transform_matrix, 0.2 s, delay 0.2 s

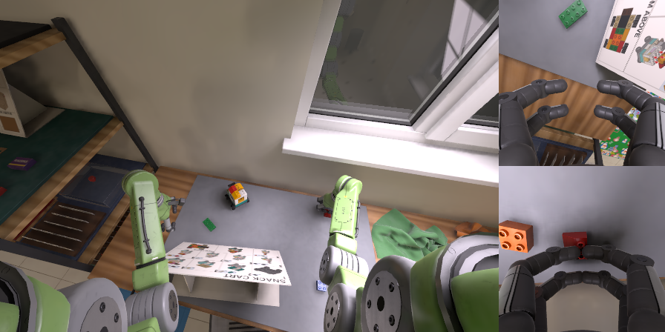R 484 -398 34, 13 -4 -99, 31 95 0, 1, tips 18 -9 130, 18 8 131, -18 6 129, -18 -6 129. L 407 286 180, 0 0 -100, -100 -9 0, 34, tips 19 25 130, 18 -25 131, -18 -25 130, -18 24 130. Base. Camera 108 -5 879, 61 -3 -79, -5 -100 0
right matrix: -0.942 0.308 0.129 0.484 0.305 0.951 -0.043 -0.398 -0.136 -0.001 -0.991 0.034; gripper: 0.001; thumb: 0.018 -0.009 0.130; index: 0.018 0.008 0.131; middle: -0.018 0.006 0.129; ring: -0.018 -0.006 0.129
left matrix: 0.087 -0.996 0.001 0.407 -0.996 -0.087 0.002 0.286 -0.002 -0.001 -1.000 0.180; gripper: 0.034; thumb: 0.019 0.025 0.130; index: 0.018 -0.025 0.131; middle: -0.018 -0.025 0.130; ring: -0.018 0.024 0.130
base: 0.000 0.000 0.000

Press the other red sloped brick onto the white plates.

right matrix: -0.942 0.308 0.131 0.485 0.305 0.951 -0.045 -0.398 -0.139 -0.002 -0.990 0.057; gripper: 0.000; thumb: 0.018 -0.006 0.128; index: 0.018 0.003 0.128; middle: -0.018 0.004 0.128; ring: -0.018 -0.004 0.128
left matrix: 0.087 -0.996 0.001 0.407 -0.996 -0.087 0.001 0.286 -0.001 -0.001 -1.000 0.180; thumb: 0.019 0.025 0.131; index: 0.018 -0.026 0.130
